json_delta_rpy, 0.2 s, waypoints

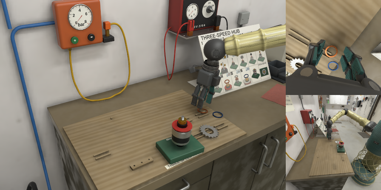R 655 -470 57, 7 7 -99, -9 -99 -8, 59. Camera 251 450 654, 53 -68 -51, -78 -62 1

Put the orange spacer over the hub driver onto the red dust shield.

{"arm": {"position": {"x": -0.6, "y": -4.4, "z": -5.0}, "rotation": {"roll": -1.0, "pitch": 1.6, "yaw": -17.0}}}
